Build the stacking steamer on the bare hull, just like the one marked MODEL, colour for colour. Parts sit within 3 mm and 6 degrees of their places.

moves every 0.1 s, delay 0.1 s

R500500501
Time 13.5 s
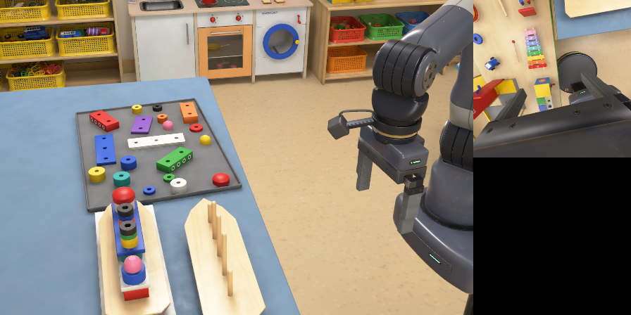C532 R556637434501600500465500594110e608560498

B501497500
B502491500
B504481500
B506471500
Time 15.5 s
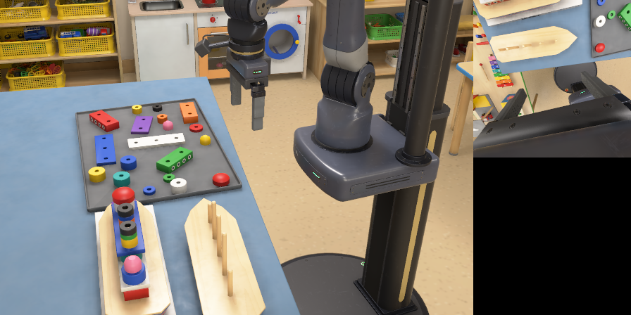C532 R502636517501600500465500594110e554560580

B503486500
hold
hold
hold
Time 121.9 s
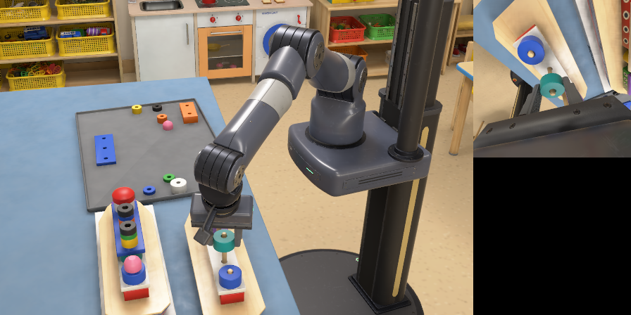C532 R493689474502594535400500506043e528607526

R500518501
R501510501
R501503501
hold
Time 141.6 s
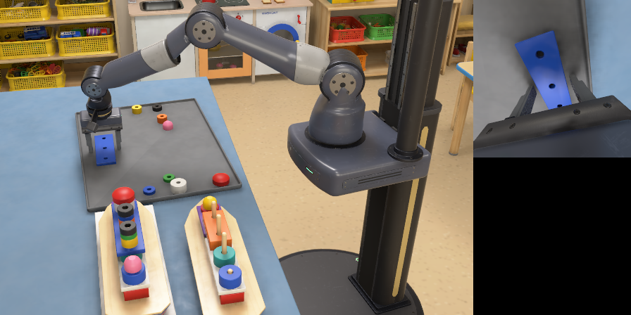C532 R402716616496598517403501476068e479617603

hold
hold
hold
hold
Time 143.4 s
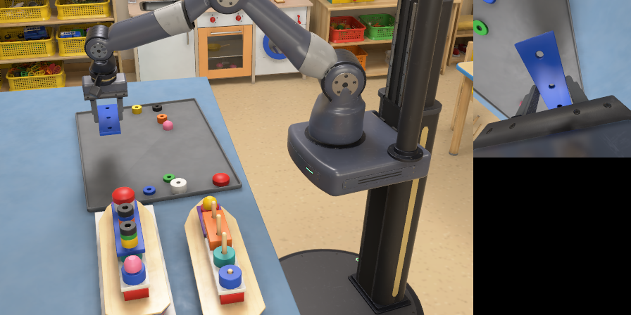C532 R414680597496599517403500477053e496589592

R531475448500500500500
R531477448
R531480448500501500500
R531482447
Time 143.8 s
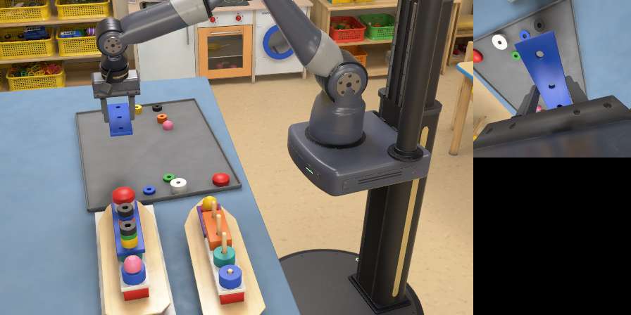C532 R427670574496598517403500477053e507580582

R531483447
R532484446
R533485446
R532487446499501500500
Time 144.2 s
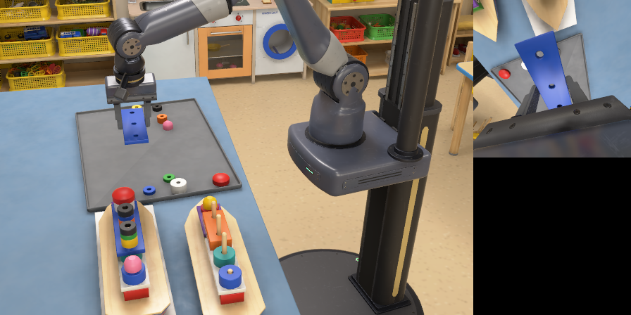C532 R441663550496598518403500477053e516575573

R532488446
R532489445
R532491445
R532494445
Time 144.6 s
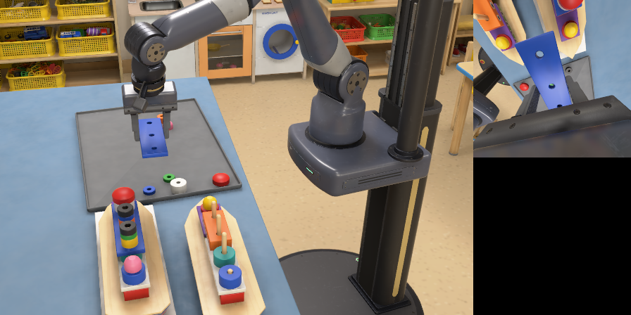C532 R457658523495598517402499478053e522575564

R531497447499501499500
R531501448
R528505454
R523509461
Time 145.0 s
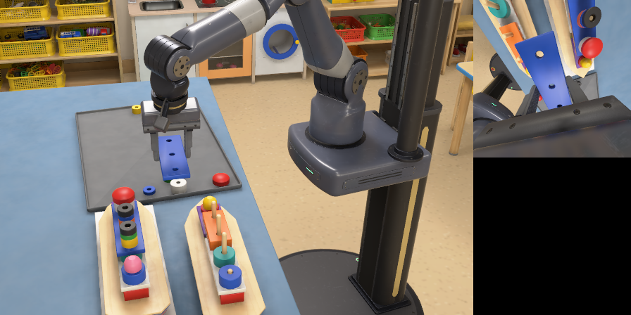C532 R468658503496598517402500479053e526580553

R519514467
R517519473
R512523481
R508526487
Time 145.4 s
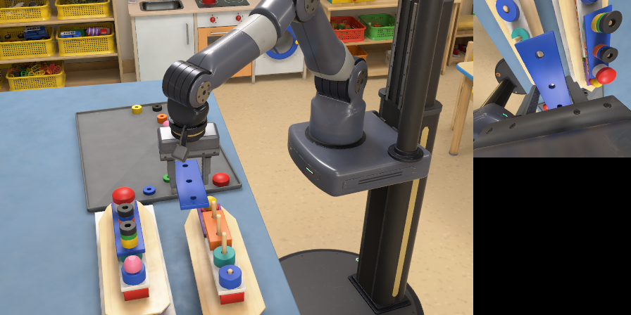C532 R477665489496598517402500479053e526585545

R505522493
R502516498
R501508501
hold
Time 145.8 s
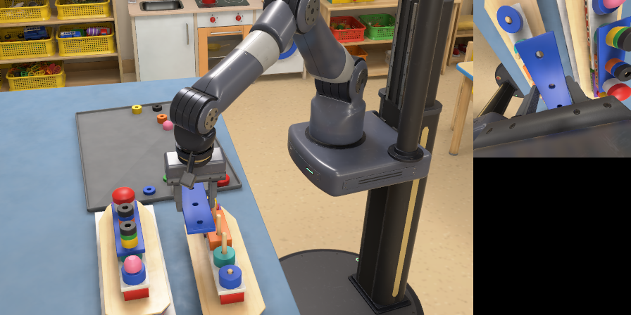C532 R478674486496599517402500479053e526588542

hold
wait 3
R500499502
hold
R500498502
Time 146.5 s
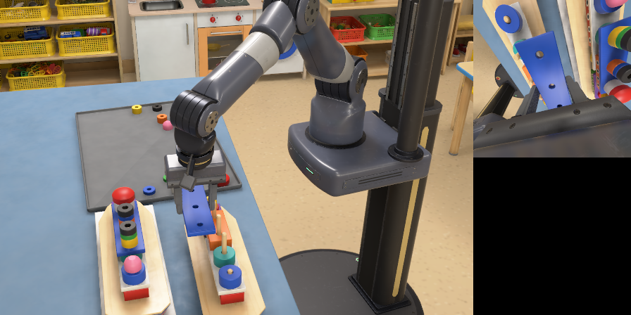C532 R478674486496599517402500479053e526588542

R500498502
hold
hold
R505499502
R512500503
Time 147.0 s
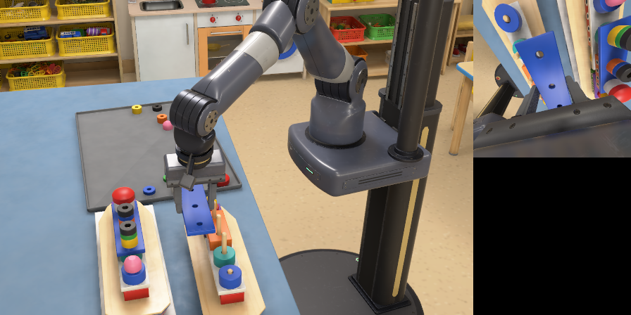C532 R478674487496599517402500479053e526587543

R519501504
R523501505
R522502505501500500500
R516503504
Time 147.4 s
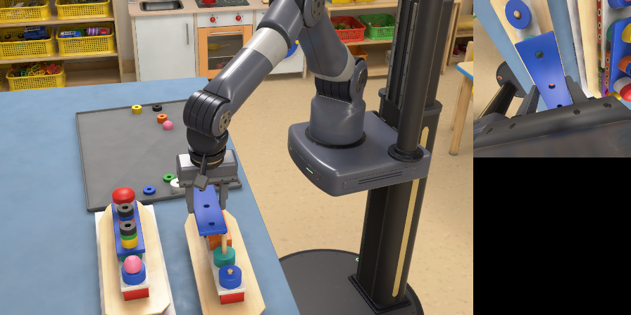C532 R487675488496598517402500479053e531583544

R509504503
R504505502
R501506501
R501507501
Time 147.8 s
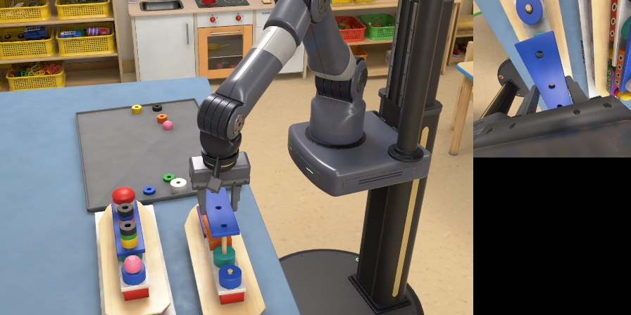C532 R490678489496598518402500479053e531583544

R501507501
R500507501
R500508502
R500509502
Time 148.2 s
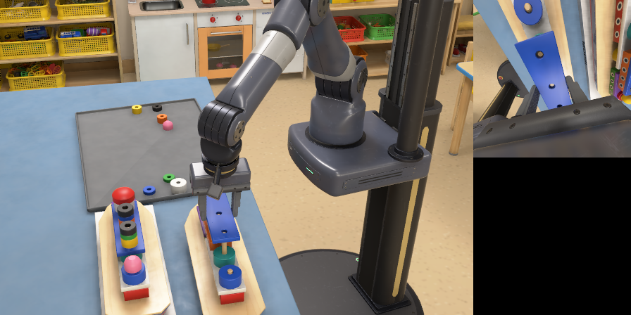C532 R490682489496598518402500479053e531585543

R500513501
R500518501
R500518501
R501513501
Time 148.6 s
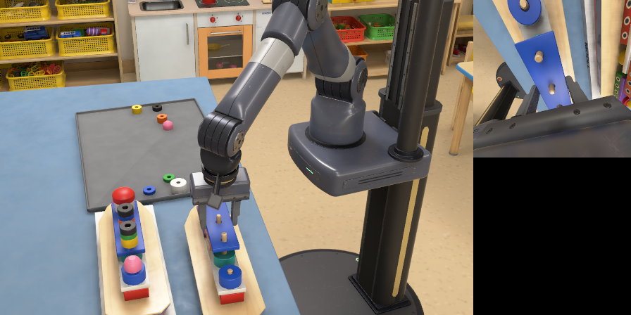C532 R489689489496598518402500479053e529587541

R501506501
hold
R500500501
hold
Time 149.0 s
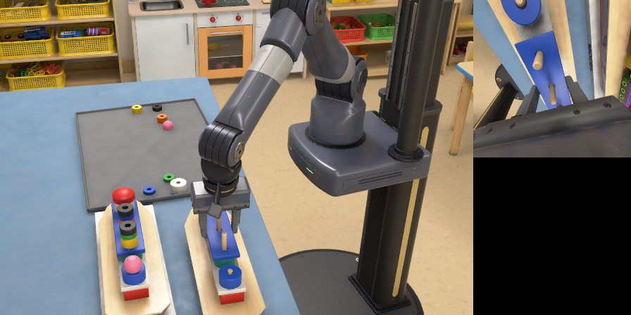C532 R490691489496598518402500479053e529588540

hold
R500499501499500500510
R500499501499500500508
hold
hold
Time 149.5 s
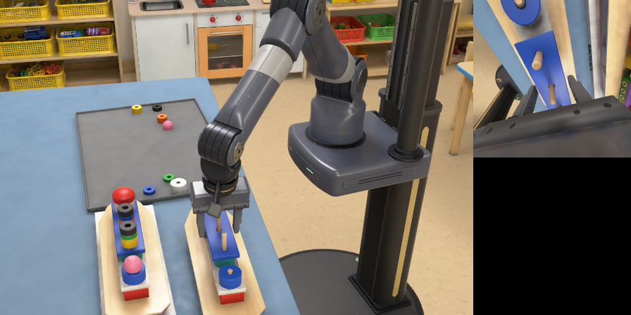C532 R489691489496598517402500479061e529588540

R501494502
R500486504
R497482514
R493483530
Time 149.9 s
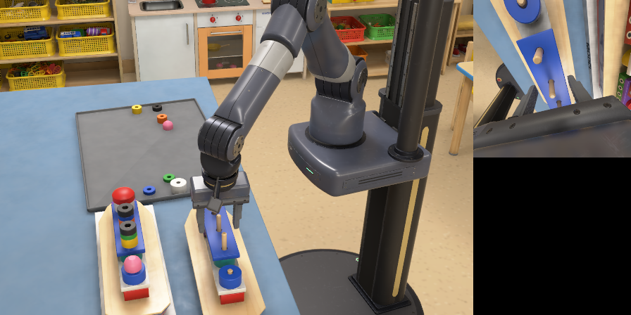C532 R489686491496598517402500479061e530585543

R488487546
R485493556
R483497562
R483500565
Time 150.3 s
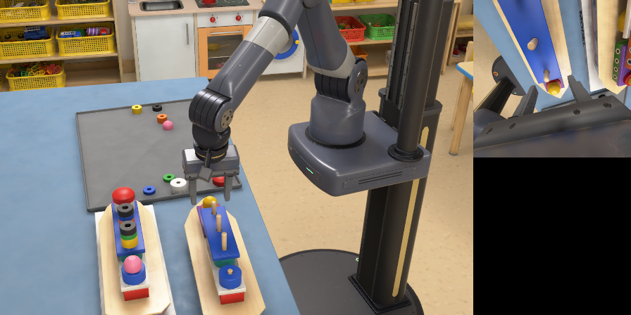C532 R482683514497599516402500479061e529576557

R483501564
R483501564
R483501564
R484502564501500501500
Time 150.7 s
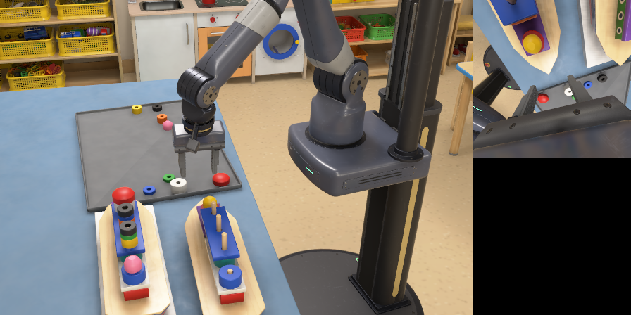C532 R475684541497599516402500479061e528570570

R483502564501500501485
R483501563
R483501563
R483502564
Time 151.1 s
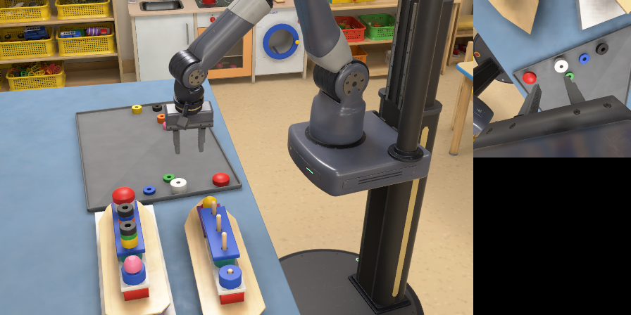C532 R467685569496599516402500479046e525568582

R482502564
R482501564
R482501565
R483502564
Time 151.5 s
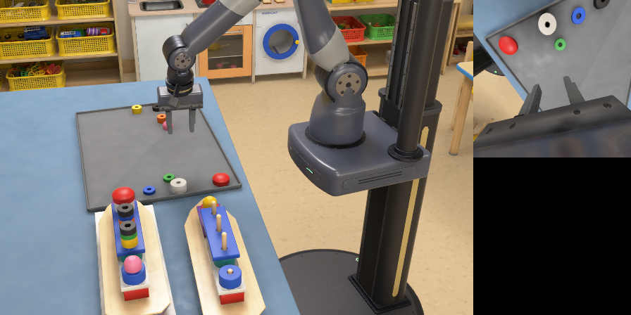C532 R459686597496599516402500479046e522568594

R483503563
R482505563
R482508563
R483511562
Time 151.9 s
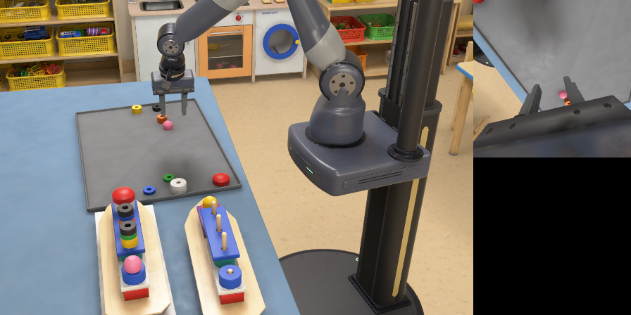C532 R452688623496599516402500479046e515572605

R484514558
R485518551
R488522541
R491526531
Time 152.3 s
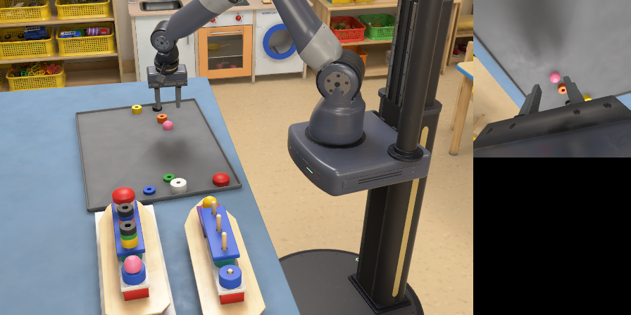C532 R445697647496599516402500479046e507580617

R494525520
R496520509
R499513503
hold
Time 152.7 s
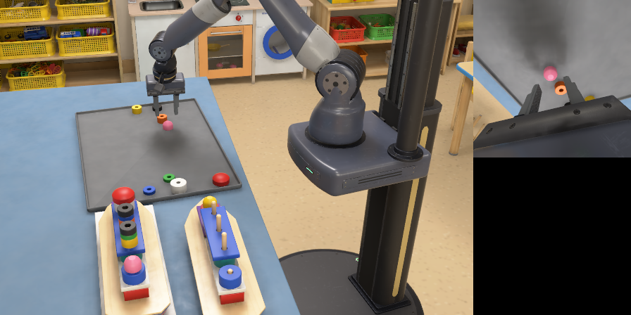C532 R444705651496599516402499479046e502586621

hold
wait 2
R500500499
R500500498
hold
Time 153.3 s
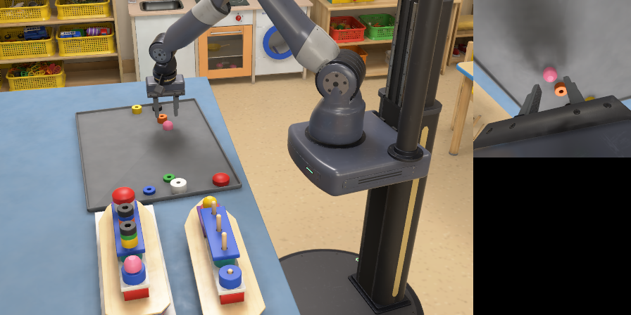C532 R444705651496599516402499479046e502587621

hold
hold
R502506500
R503513500
R502519500
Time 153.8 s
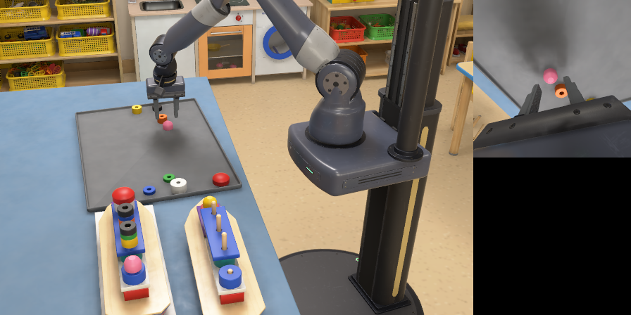C532 R444708651496599516402499479046e501588621

R501520500
R501515500
R501510500
hold
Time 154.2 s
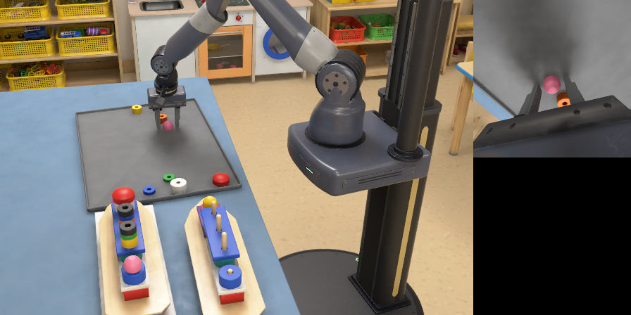C532 R444715651496599516402500479046e497592623

R500501500
hold
hold
R501499500500500499474
hold
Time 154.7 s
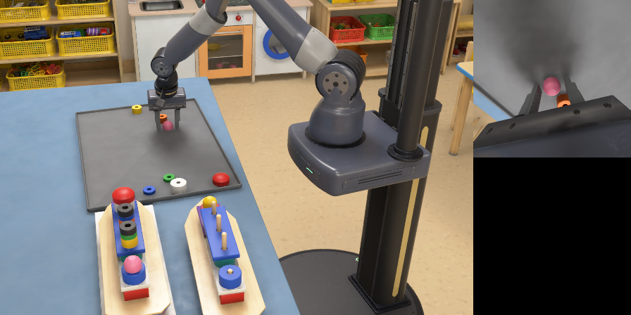C532 R444715651497599516402500479045e497592623

hold
hold
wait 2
R501498500
R501490499
